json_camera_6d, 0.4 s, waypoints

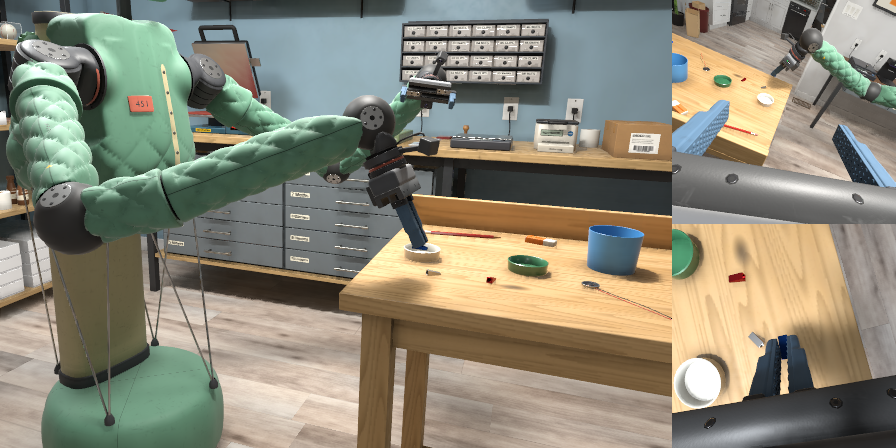R 137 24 891, 40 92 4, -38 20 -90, 9. L 229 -310 1353, -20 48 -86, -98 -17 13, 110. Camera 309, 2 -97 -24
{"right": {"position": [0.137, 0.024, 0.891], "rotation": [0.834, -0.347, -0.429, -0.379, 0.204, -0.902], "gripper": 0.009}, "left": {"position": [0.229, -0.310, 1.353], "rotation": [0.084, -0.862, -0.499, -0.976, -0.171, 0.132], "gripper": 0.110}}

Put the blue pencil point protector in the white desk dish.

{"right": {"position": [0.154, 0.010, 0.997], "rotation": [0.903, -0.409, -0.133, -0.036, 0.236, -0.971], "gripper": 0.000}, "left": {"position": [0.229, -0.311, 1.353], "rotation": [0.083, -0.861, -0.501, -0.977, -0.170, 0.131], "gripper": 0.110}}
